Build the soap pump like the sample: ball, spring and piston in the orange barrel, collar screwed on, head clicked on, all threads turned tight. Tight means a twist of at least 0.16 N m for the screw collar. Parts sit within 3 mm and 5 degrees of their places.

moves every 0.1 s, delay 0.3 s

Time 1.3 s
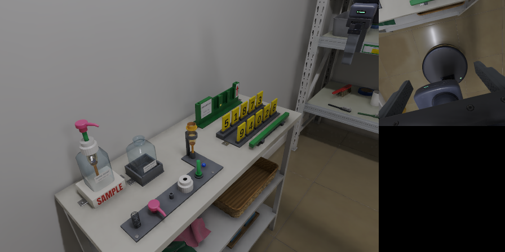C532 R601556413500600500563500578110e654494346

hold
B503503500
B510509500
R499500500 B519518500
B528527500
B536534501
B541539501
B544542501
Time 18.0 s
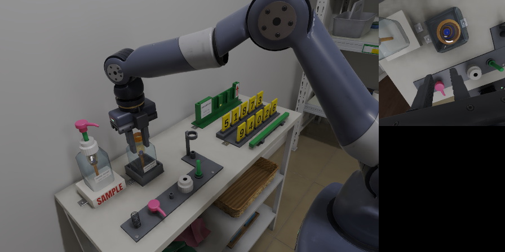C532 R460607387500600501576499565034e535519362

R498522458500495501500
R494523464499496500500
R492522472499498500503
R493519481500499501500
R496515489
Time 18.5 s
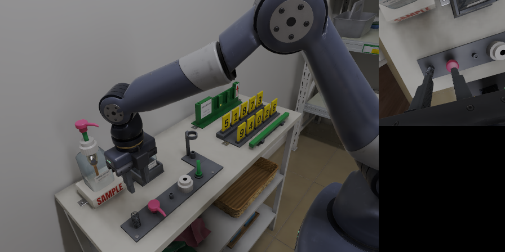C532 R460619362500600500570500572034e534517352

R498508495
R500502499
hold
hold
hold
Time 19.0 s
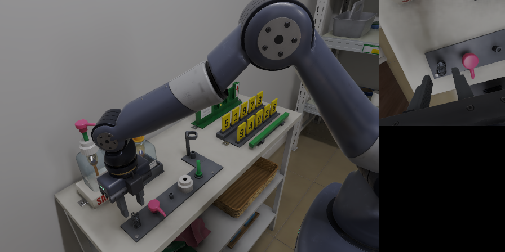C532 R457627354500600500569500573037e529522348

hold
R501507500500500500497
R501515499500500500493
R501517499
R501513500
R501506501
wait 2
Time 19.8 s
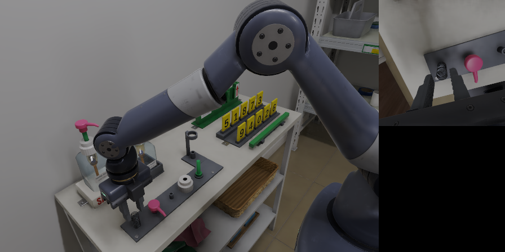C532 R457632354500600500569500573030e526524348

R501499500500500500487
hold
hold
hold
hold
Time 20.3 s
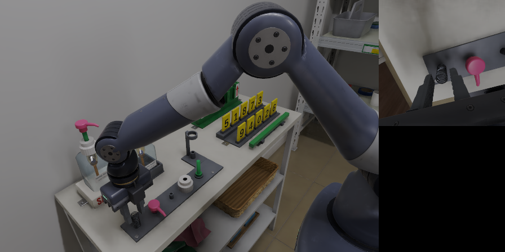C532 R457634354500600500569500573028e526525348

hold
R501488500
R501475502
R501467513
R501465526
R500465534
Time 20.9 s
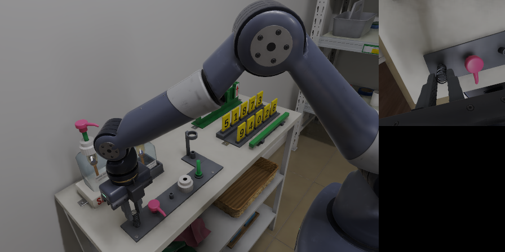C532 R457631354500600500569500573019e526524348

R500468536
R500468538
R500469539
R500471540
R500472540
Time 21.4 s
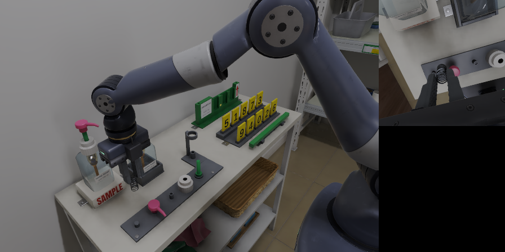C532 R456613370500600500569500573019e532519353

R501473540
R501474541
R500480539500500500500
R500487535
R500498526
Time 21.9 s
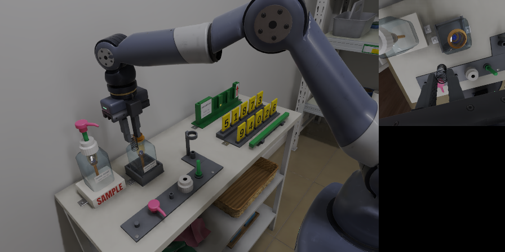C532 R455597392500600500569500573019e534521363

R501507515
R501506506
hold
hold
hold
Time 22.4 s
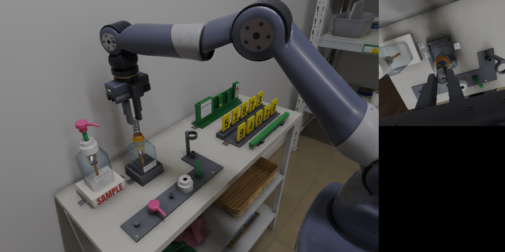C532 R454595406500600500568500573019e531526371

R501507500
R501514500
R501516500
R502516499
R502516499
R501514500500500500509
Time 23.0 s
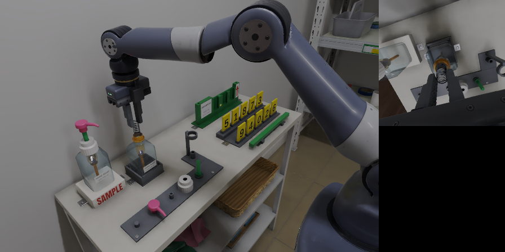C532 R454598407500600500568500573019e530527371

R501508500
hold
hold
hold
hold
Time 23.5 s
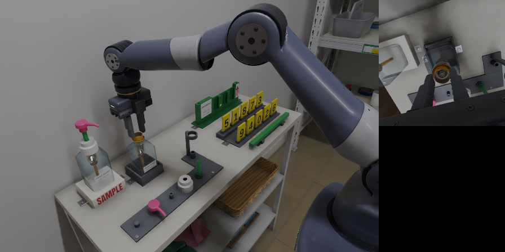C532 R454606407500600500569500573028e529529372

R512497498
R524497496
R536500494
R543507492
R547510491
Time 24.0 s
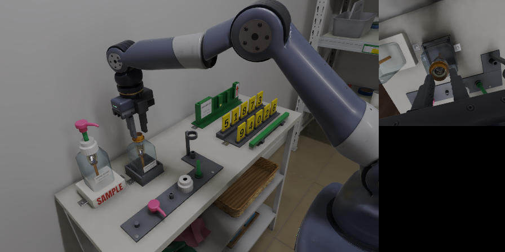C532 R457606406500600500569500573028e531527371

R547512491
R547515491
R546517491
R540518492
R533519493
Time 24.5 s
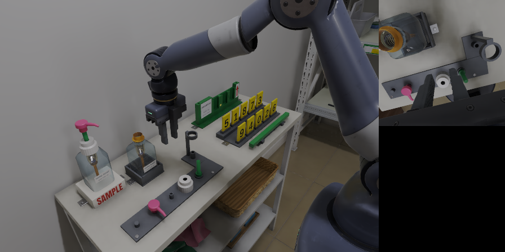C532 R481611402500600500569500573028e546513367

R522518496
R513516498
R506510499
hold
hold
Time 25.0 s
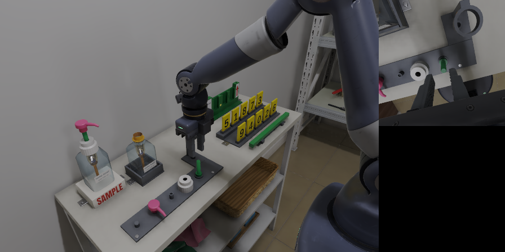C532 R498621399500600500569500573028e554507365

R501512500500500500497
R501525499500500500494
R500527500
R500520500
R501512500
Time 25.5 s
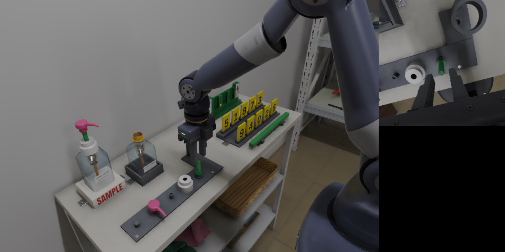C532 R499627399500600500569500573023e552508367

hold
hold
R501499500500500500487
hold
hold
hold
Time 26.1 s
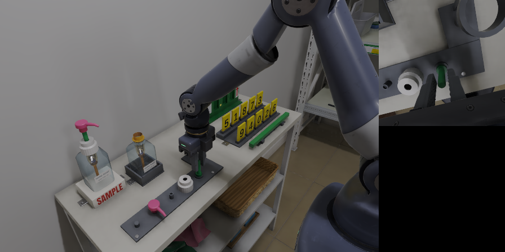C532 R499634399500600500569500573022e548512370

hold
hold
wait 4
R501492500
R499483500
R490470502
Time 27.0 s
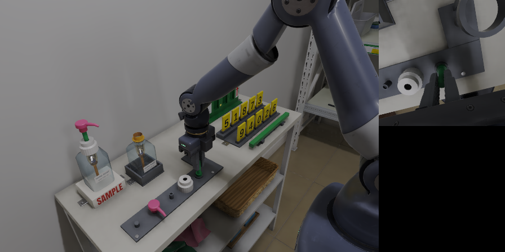C532 R499634399500600500569500573011e547512370

R479460504
R471458506
R466459507
R463462507
R461464508
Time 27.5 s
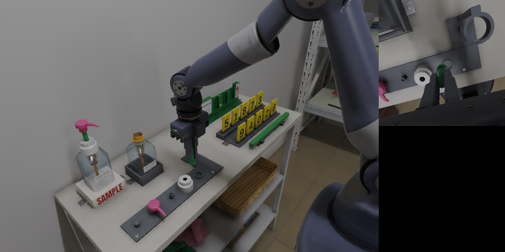C532 R493620400500600500569500573011e551509367

R459465508
R458468508
R459473508
R462480508
R472494506
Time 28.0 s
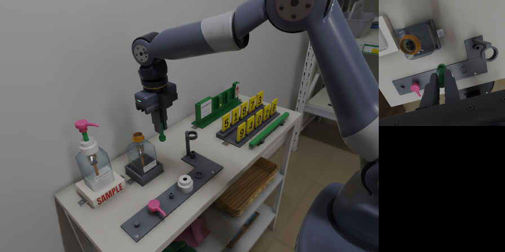C532 R470599404501600500569500573011e544514367

R483506504
R493507502
hold
hold
R501503500
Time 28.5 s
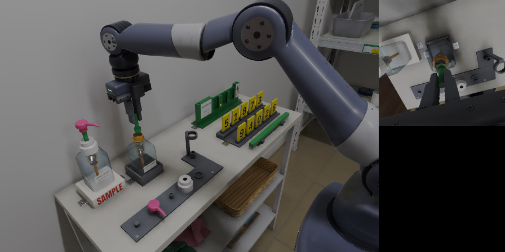C532 R455595406501600500569500573011e531526371

R500507500
R500508500
R501508500
R502508500
R502507500500500501511
hold
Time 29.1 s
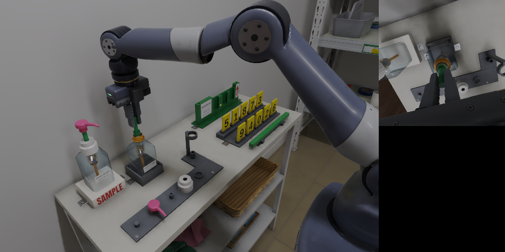C532 R454598406500600500569500573011e530527371

R501500500500500500500
hold
hold
hold
R502485500
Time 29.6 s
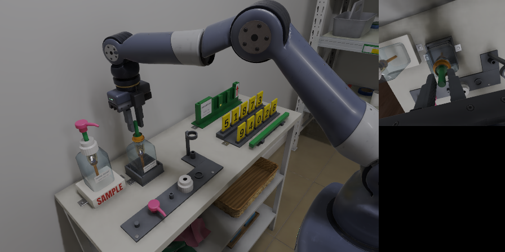C532 R454601406500600500569500573022e530527371

R504475499500497500506
R515485492500482500500
R528504484500466500513
R534518480500458500500
R533526481500457500516
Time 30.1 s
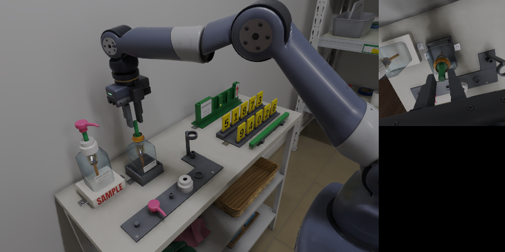C532 R455596406500600500567500574027e531526371

R532531481500456500500
R531532481500456500513
R531534482500456499500
R530534483500457499500
R527531484499462500500
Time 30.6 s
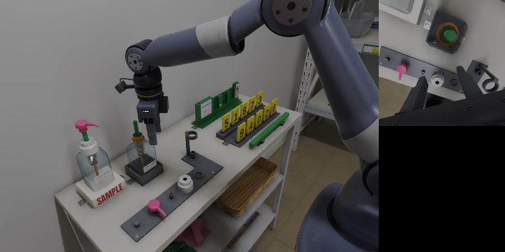C532 R471606397500600500499500600053e542514365

R524530486499468500500
R517525491500481500500
R511518494
R506509497500499500500
hold
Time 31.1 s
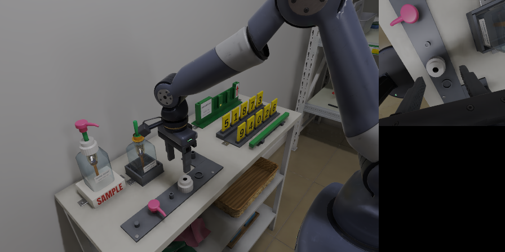C532 R486624388500600500431500573062e546511362

hold
hold
R500515500500500500497
R500529501500500500494
R501529501
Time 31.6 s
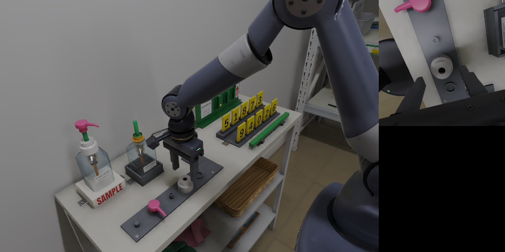C532 R489629387500600500427500568062e545512363

R501522500
R501512500
R501504500
hold
R501499500500500500486
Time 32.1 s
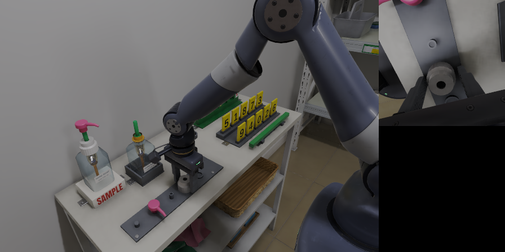C532 R489642387500600500427500568056e539517365

hold
hold
hold
hold
hold
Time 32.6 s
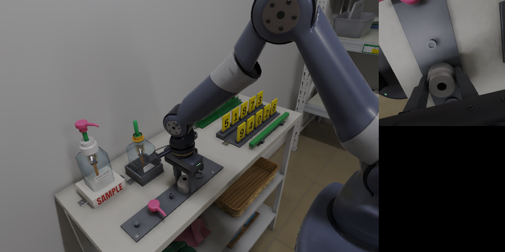C532 R489642387500600500427500568045e538518366

R501492500500500500490
R500483500500498500490
R496470503500485500490
R491459506500470500500
R486454510500463500500
R482456512500463500500
R479456513500463500500
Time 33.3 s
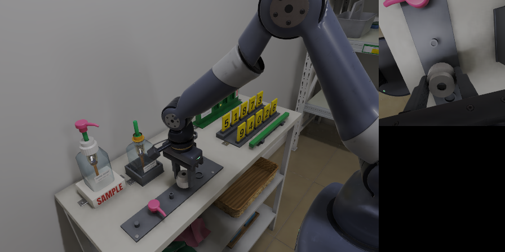C532 R488635387500600500421500561044e541515364

R478457514500462500500
R476459515500462500500
R475461516500462500500
R474462516500462500500
R473463517500463500500
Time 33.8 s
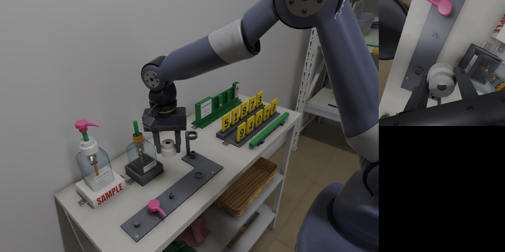C532 R477610394500600500400500494044e545511363

R471469518500466500500
R471478518500471500500
R478495514500482500500
R487512509
R495520504
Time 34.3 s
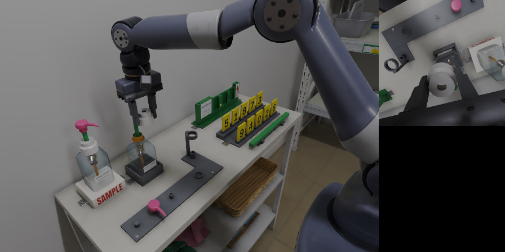C532 R461590403500600500428500431044e537519367

R500521501
R502519500
R501516500
R501509500
hold
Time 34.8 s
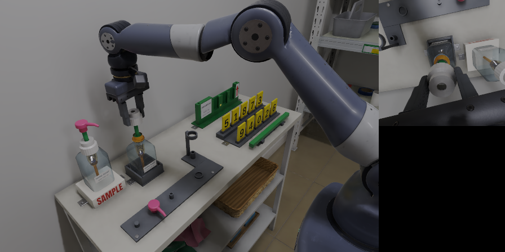C532 R454595407500600500440500420044e530527371

hold
hold
R501501500
R501503499
R501507499
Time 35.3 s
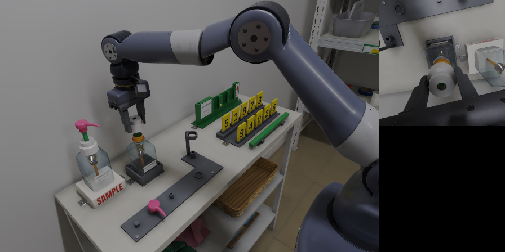C532 R454600407500600500440500420044e530528371

R502510500
R502515500
R502516500
R501514500
R502510500500503500500
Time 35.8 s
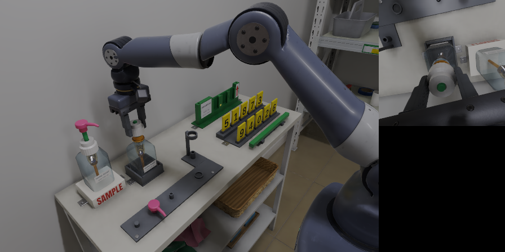C532 R454604407500600500439500420044e530528371

R501506500500522501500
R501502500500541501500
R502501500500550500500
R501501500500552500500
R501501500500552501500
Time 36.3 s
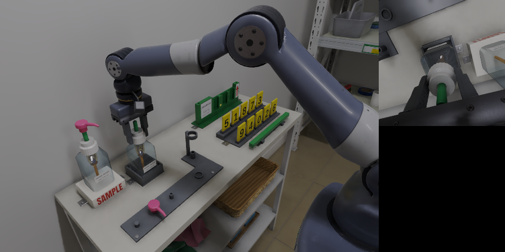C532 R454611407500600500423500436044e529529372

R501501500500551501500
R501501500500552501500
R500501500500552501500
R500501500500551501500
R500501500500551501500
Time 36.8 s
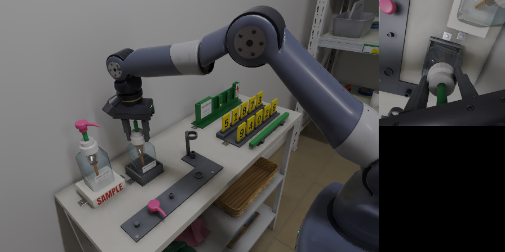C532 R455611407500600500404500529044e529530372

R500501500500551501500
R500501500501552501500
R500501500501551501500
R500501500501552501500
R500501500500552501500
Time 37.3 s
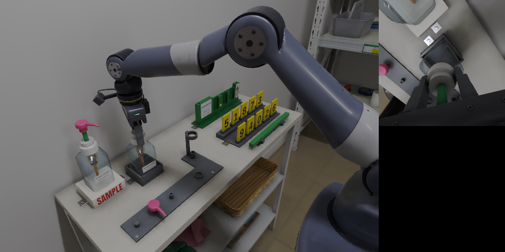C532 R455611406501600500470501595044e528530372

R500501500501552501500
R500501500501551501500
R500501501501552501500
R500501501501551501500
R500501501501551501500
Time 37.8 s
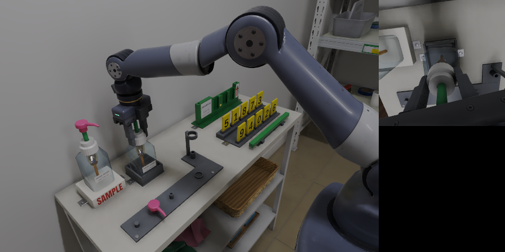C532 R455612406501600500563500578044e528530372

R500501501501551501500
R500501501501552501500
R500501501501552501500
R500501501501552501500
R501501501501551500500
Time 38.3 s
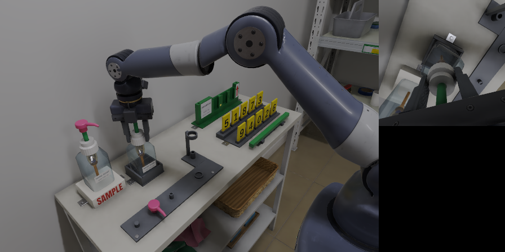C532 R454612406500600499600500492044e528530372

R501501501501552500500
R501501501501551500500
R501501501501551500500
R501501501501552500500
R501501500501548500510
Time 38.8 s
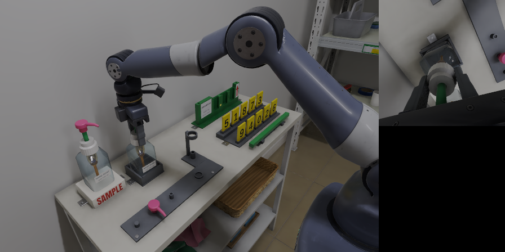C532 R454612406500600500548500412044e528530372

R501500500501530500500
R501500500
hold
R502499500500500501500
hold
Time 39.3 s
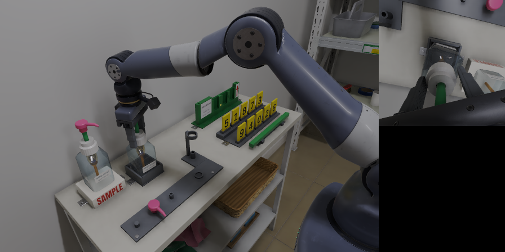C532 R454612406501600500475500403054e528530372

R501499500500500500500
R501499500
hold
hold
hold
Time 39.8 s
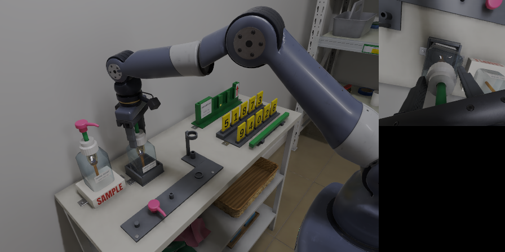C532 R454612406500600500475500403054e528530372

R501499500500478500500
R501499500500456500500
R501499500500449500500
R501499500500448500500
R502499500500448500500
R502499500500449500500
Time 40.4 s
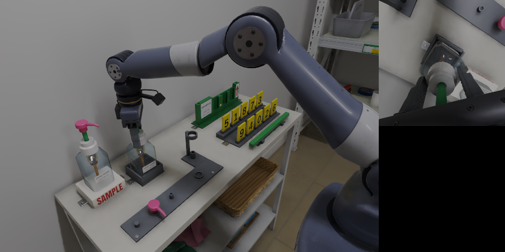C532 R454612406500600500516500401054e528530372

R501499500499449499500
R501499500500448499500
R502499500500448500500
R502498500500448500500
R501499500499449500500
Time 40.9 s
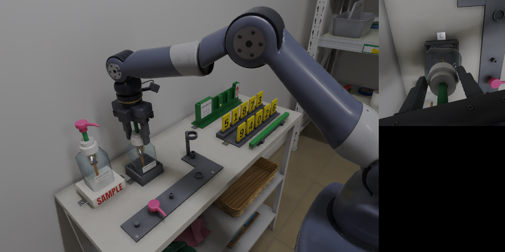C532 R454612407500600500591500459054e528530372

R501500500499449500500
R502499500500449500500
R502499500500449500500
R501499500500449500500
R501499500500449500500
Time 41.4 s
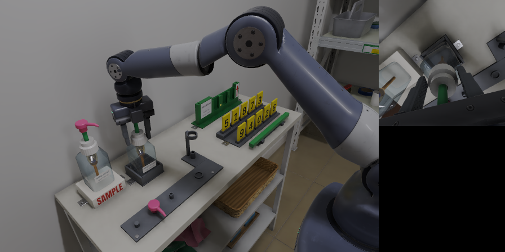C532 R454612407500600500584500554054e528530372

R501499500500448500500
R502499500500449500500
R502499500500448500500
R501499500500448500500
R501499500500449500500
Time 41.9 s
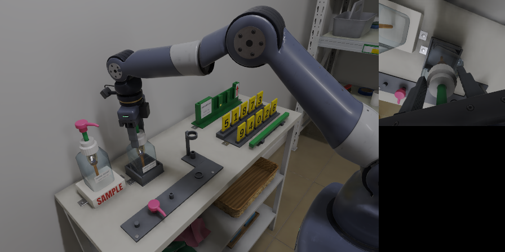C532 R454612407500600500502500600054e529530372

R501499500500449500500
R502499500500448500500
R502499500500448500500
R501499500500449500500
R501499500500449500500
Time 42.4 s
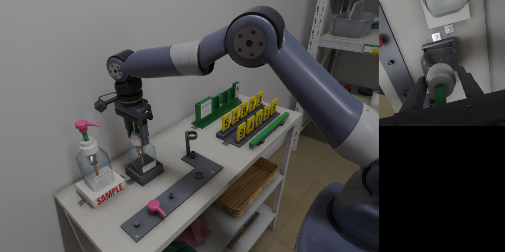C532 R454612407500600500418500557054e529530372

R501499500500449500500
R502499499500448500500
R502498500500448500500
R501499500500451500500
R501499500500470500500
